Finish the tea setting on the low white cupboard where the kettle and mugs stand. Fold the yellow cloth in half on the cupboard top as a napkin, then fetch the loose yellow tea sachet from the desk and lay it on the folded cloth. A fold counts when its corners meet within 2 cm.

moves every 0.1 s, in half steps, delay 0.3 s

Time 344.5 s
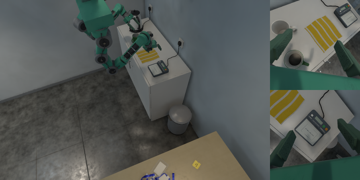C554 R519747535537585538593469480104e423752495 L479750634565565461453494412104e371734596

hold
hold
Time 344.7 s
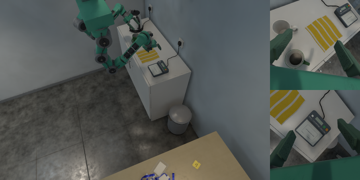C554 R519747533537585537593468480104e423752495 L479751633565565461453494412104e371734596

hold
R504504507498512502495 L507504495503504504495
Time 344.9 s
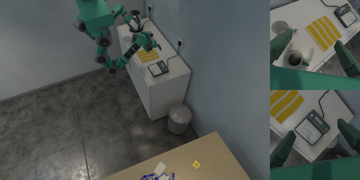C554 R519747533537585537593468480104e423752495 L479751633565565461453494412104e371734596

R505510517497528505485 L512510489505508507486
R507516527493542505500 L521514484507512513500
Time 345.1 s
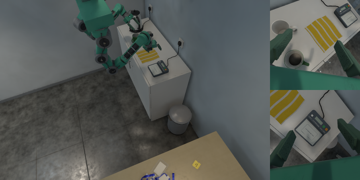C554 R519747533537585537593468480104e423752495 L479750633565565461453494412104e371734596

R508518531493552507476 L522518479509514515476
R507520535494556509500 L526522478511514516500
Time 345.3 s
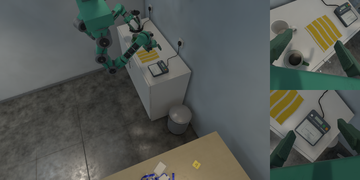C554 R520748535539586533591470472104e423752495 L481751632562567460451494413104e372734597

R507522535494560511470 L526524478511516516476
R507524537496560513500 L526522478511516516500
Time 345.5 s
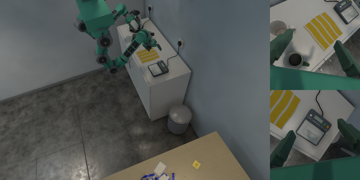C554 R520749537541587526588470462103e424752495 L482753630558571460448494415098e373734599

R505524538498560513477 L526522478513516516483
R503526536498560513500 L524524479515516513500
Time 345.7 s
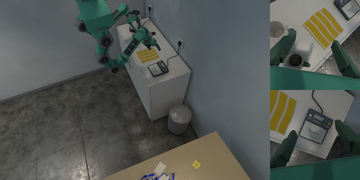C554 R521752542542590513576473441083e428752497 L486756628550576460443494418077e378733603

R503526536500560512485 L524524479513516514485
R501528536503560514500 L523526481513516514500
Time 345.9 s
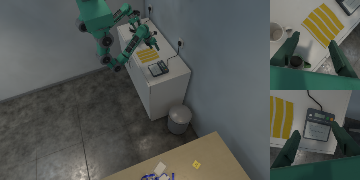C554 R522754546539592504563476426065e432751500 L488758626543581460439494421066e382733605

R501528536503560514485 L525526483515516513486
R501528536504558511500 L523528483517516513500
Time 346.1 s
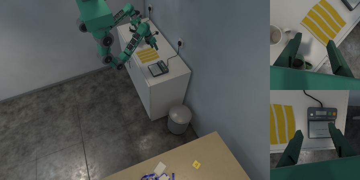C554 R522756548537593497551477417059e434750502 L490760624539584462436495424058e384733606

R499530537506558511486 L523528483516516511486
R499532537508560511500 L521530484515516511500
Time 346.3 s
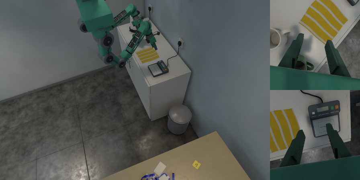C554 R522759552531595491533480408049e438749506 L493762622532587464432495427050e388732608

R499532537508560511493 L522530485515516511493
R499534535510558508500 L522532485516518511500
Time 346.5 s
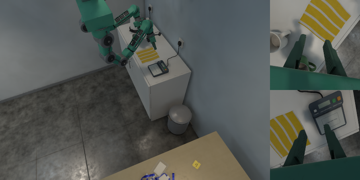C554 R522762556525596486514482403039e442747510 L495765620526591467428496431040e392732609

R499536535512560508500 L520532488518518509500
R500538533511560506500 L518534488518516509500
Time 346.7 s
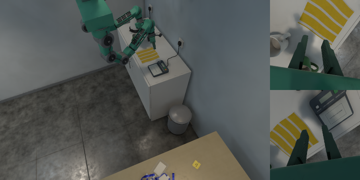C554 R522766560516597484489486402029e446744514 L498769619519594471423496436030e398731610

R500538533511560506500 L516534491518516509500
R500540531513560504500 L516538491518516509500
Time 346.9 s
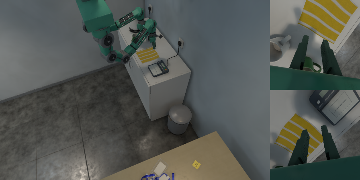C554 R522770564510598485469489406029e449743516 L500773617514596476419497441030e401731610

R500544529513560502500 L515538493518518507500
R501544524515560501500 L511538496518516507500
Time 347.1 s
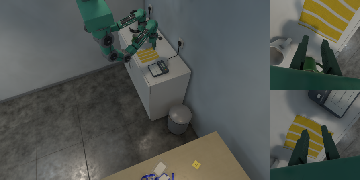C554 R521774567505599487450491414029e451744518 L502776616509598481416498446030e405731609

R500546522514560499500 L507540496518516507500
R501540516512554498500 L506538499517516505500
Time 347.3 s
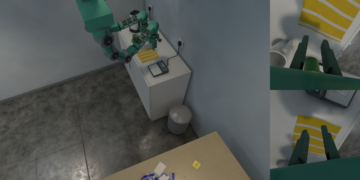C554 R522778570502600490433494426029e452745519 L503780615506599487413498451030e407731609

R500538512510546498500 L504534501515514503500
R502536508508530498500 L502532502509508502500
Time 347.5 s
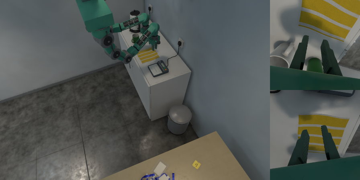C554 R522783573500600495419497442029e452747518 L504784615502600493410499456030e410732608

R501534504504514499500 L502528500
R500520502 L502518500
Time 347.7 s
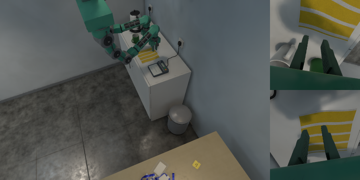C554 R522786574500600497412499453029e452747518 L505787615501600497408500460030e410732608

hold
R500500500
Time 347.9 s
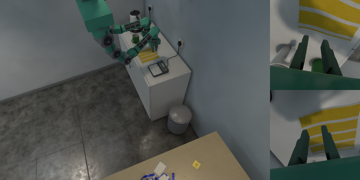C554 R522791574500600500408500462029e450749516 L505791615500600500408500462030e411733607

hold
hold
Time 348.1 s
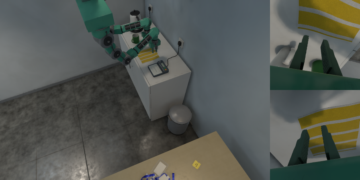C554 R522792575500600500408500462029e450749516 L505792615500600500408500462030e411733607

hold
R502504502500500500496 L502504502502500500496
R515518505 L511518506
R526534509500500500491 L525534511500502500490
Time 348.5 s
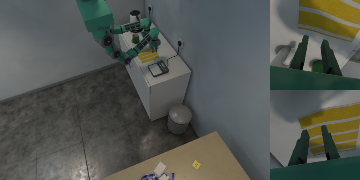C554 R522792575500600500408500462029e450749516 L505792615500600499408500462030e411733607

R537548513 L536548515
R539552513 L538552517
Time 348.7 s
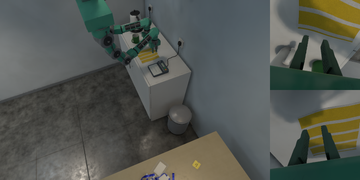C554 R522792575500600500408500462029e451748517 L505792615500600500408500462030e412733607

R533556510500502500500 L529560515
R522556508 L520560510502500500500
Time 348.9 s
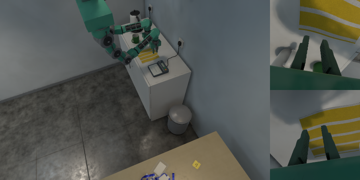C554 R525796576500600500408500462029e453747518 L508796617500600500407500462020e415733608

R511550506 L511554506
R504540501 L506542501
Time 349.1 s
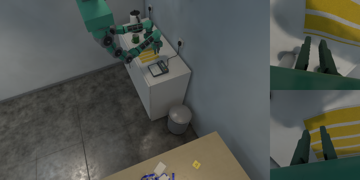C554 R529802577500600500408500462020e456746520 L512802619500600500407500462020e419733609

R502526500 L502526500
R500514500 L500514500
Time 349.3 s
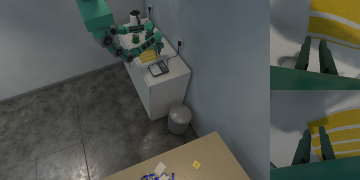C554 R531806578499600499407499462020e457745520 L513807619499600500407499462020e420733609

R500508500 L500508500
R500506500 L500508500
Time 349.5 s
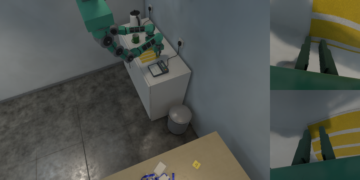C554 R531811578500600499407499463020e457745520 L514812620499600501407500462020e422734609

R500508500 L500508500
R500508500
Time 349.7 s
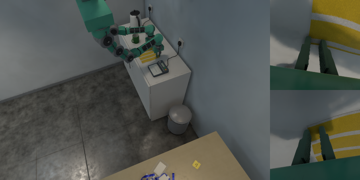C554 R532812578500600500407500462020e457745520 L514813620500600501407500462020e422734609

R500508500
R498510498
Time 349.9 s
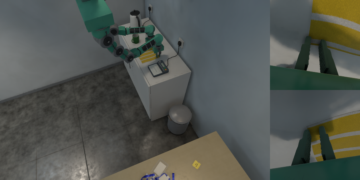C554 R531813578500600500407500462020e457745520 L514813620500600501407500462020e422734609

hold
L496510499
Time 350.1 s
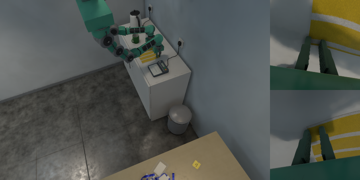C554 R532813578500600500407500463020e457745520 L515813620500600501407500462020e422734609

hold
hold
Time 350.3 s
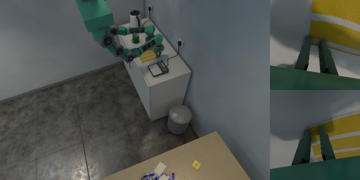C554 R532813579500600500407500463020e457745521 L515813620500600501407500462020e422734609

R493510497500500500490 L494510499500500500490
R491510496500500500490 L491508498500500500490
R489510494500500502490 L489508496500500500490
R487510495 L487510496
R484508493500500502491 L485508497500500500492
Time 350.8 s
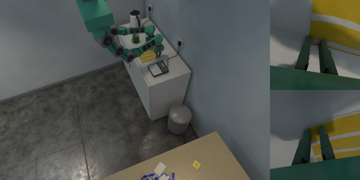C554 R532813578501600500407501463020e457745520 L515813620500600501407500462020e421734609

R489506496500500500494 L489506498500500500495
R493506497500500500495 L493506497500500502495
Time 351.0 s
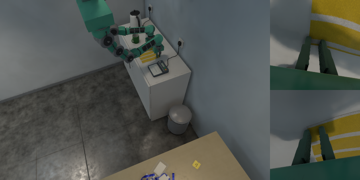C554 R531813578500600500407500463015e456746520 L514814620500600501407501462013e421735609

R497506496498500500495 L496506499500500502495
R497506496498500500495
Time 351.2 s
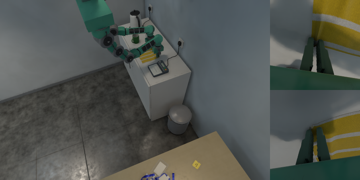C554 R530814578500600501407500463010e455746519 L513814619501600501407501462009e420735609

hold
hold
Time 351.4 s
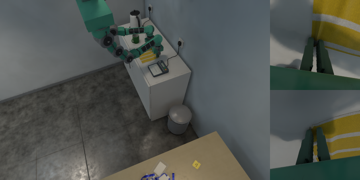C554 R530814578500600501407501463010e455746519 L513814619500600501407500462006e420735609

hold
R491492498503500495500 L489492498501500496500
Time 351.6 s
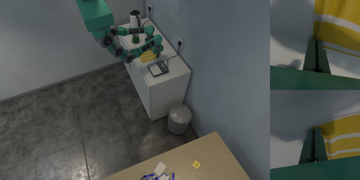C554 R530814578500600500407500463002e455746519 L513814619500600501407500462002e420735609

R485478495504500489500 L485478495504500489500
R475460489507500482500 L474462491507500482500
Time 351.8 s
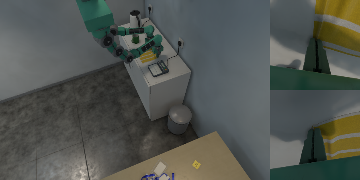C554 R530814578500600500407500463002e455746519 L513814619500600501407501462002e420735609

R471448487509500476500 L469450488509502476500
R464442485512500469500 L465442487512502469500
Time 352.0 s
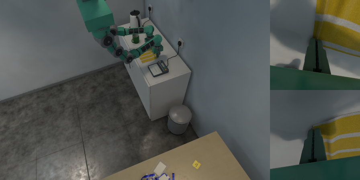C554 R529812577504600502407504463002e452748517 L512812619504600502407504462002e416737608

R456442482512500467500 L456440484514500467500
R449450480512500467500 L449448482514500467500
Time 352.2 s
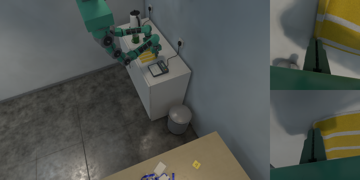C554 R527808576509600504408510463002e449750515 L509809618509599504408510463002e412738607

R449460480511502465500 L449458480514500467500
R449474480513502465500 L449474480513502465500
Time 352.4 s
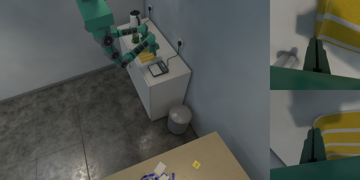C554 R522801574523597510410525464002e437754506 L504801616523597509410525464002e395741605

R447488478513500465500 L449488480511502465500
R447504478513500465500 L447504480513500465500
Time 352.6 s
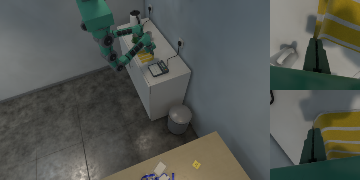C554 R517796572534593514414537466002e428756499 L499796614535593514414537466002e383742604

R447518480513502465500 L449516480513500465500
R451530481513502465500 L449532482513500465500
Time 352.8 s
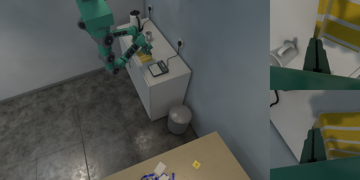C554 R511795570545587518419549468002e419756490 L494795611545587518419549468002e371742605

R453540481513500465500 L454540483514502467500
R458546484511500471500e479478445 L460546484511502471500e442504536
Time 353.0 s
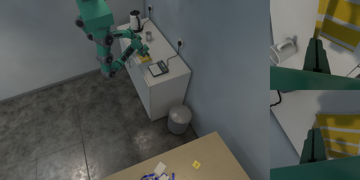C554 R506796567556580522425560471002e412754480 L489796609556580522425560471002e360741607

R463546487508498480500e495486464 L466546484508502478500e462508532
R476536493e500488469 L478538490
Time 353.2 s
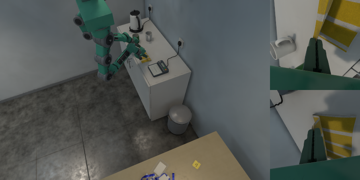C554 R502799566563574524431567473002e410753475 L485799608562574525431567473002e355740608

R482528493503500495500 L484528493
R491516496 L491514498
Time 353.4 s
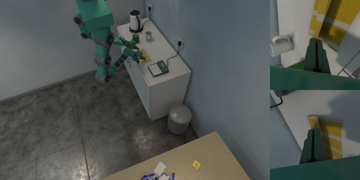C554 R498803564569568526437574476002e408750467 L481803606569567527437574476002e349740612

hold
hold
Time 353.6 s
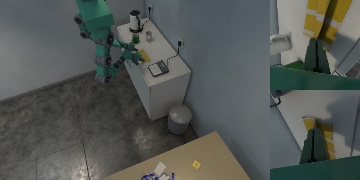C554 R495807563571565528439576477002e408748463 L479807605571565527439576477002e347741615

hold
R502498500500500500512 L502498500500500500512
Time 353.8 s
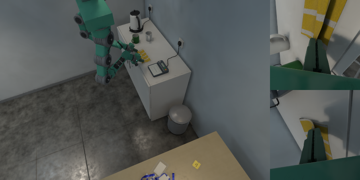C554 R495808563571565528440576477002e408748463 L478808605571565527439576477002e347741615

R504496501 L504496501
R504494501 L504496501
R504494501 L504496501
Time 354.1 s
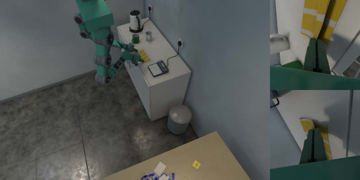C554 R495808563571565528440576477002e408748463 L478808605571565527439576477002e346741615

R498494498 L498494498
R493494497 L493492497
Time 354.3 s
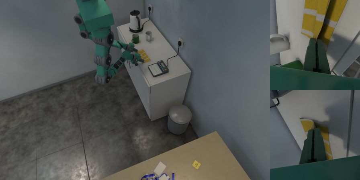C554 R495808563571565528440576477003e408748463 L478808605571565527439576477002e347741615

R487488495e501496494 L487488495e488502511
R482482493 L482480493e485500515
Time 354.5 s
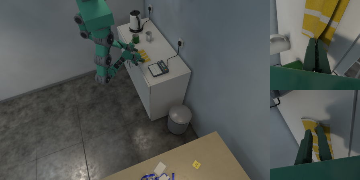C554 R496807563571565528440576477014e408748463 L479807605571565527439576477009e347741615

R474466491e500492488 L474466491e476498523
R465450489e505482464 L465452489e471494530
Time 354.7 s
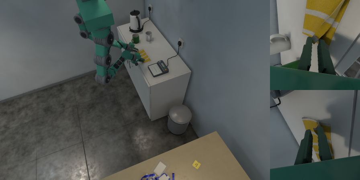C554 R495806563571565528439576477014e408748462 L478806605571565527439576477014e346740616

R461432487 L463434487e474490536
R462420485 L464418485e479486539
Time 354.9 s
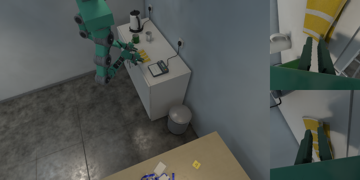C554 R493804562571565528440576477014e408747459 L476804604571565527439576477014e343740618

R469414488 L469414488
R474416491 L474416491
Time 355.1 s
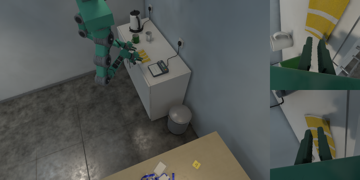C554 R489798561571565528440576477014e408745455 L472798603571565527439576477014e340739621

R482428493e511482485 L480428494e492500522
R489446496e509486492 L487446496
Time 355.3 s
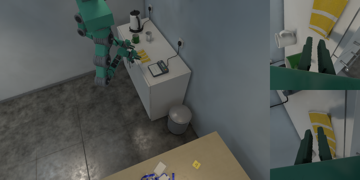C554 R485790559571565528440576477014e410743451 L468790601571565527439576477014e338737625

R496472499e506492499 L497470496
R498490500e502498500
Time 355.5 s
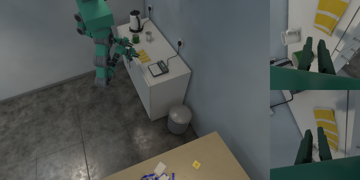C554 R483783559571565528440576477014e410742450 L466783600571565527439576477014e337736626

Re500500500
L500500500
